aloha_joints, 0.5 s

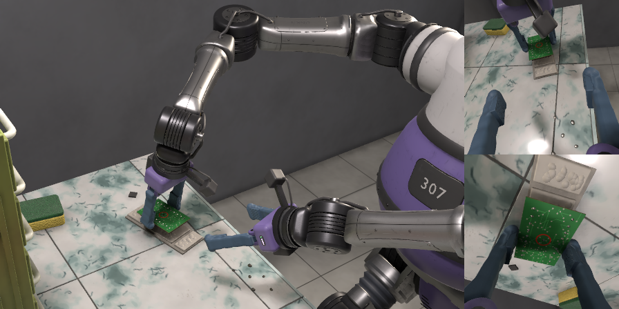R joints 89 40 -100 80 -100 84 -64, 582 -307 42, 6 -20 -98, 96 28 0, 59. L joints 99 11 -120 88 -34 3 -47, 533 -134 104, 24 -84 -50, -96 -27 0, 100. Torso joints 134. Camera 1035 513 803, -50 -66 -55, -82 57 5
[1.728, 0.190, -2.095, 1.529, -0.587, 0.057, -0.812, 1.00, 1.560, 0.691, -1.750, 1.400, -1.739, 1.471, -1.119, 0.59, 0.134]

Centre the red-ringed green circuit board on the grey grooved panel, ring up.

[1.728, 0.189, -2.095, 1.528, -0.587, 0.057, -0.813, 1.00, 1.533, 0.685, -1.758, 1.390, -1.755, 1.443, -1.123, 0.80, 0.134]
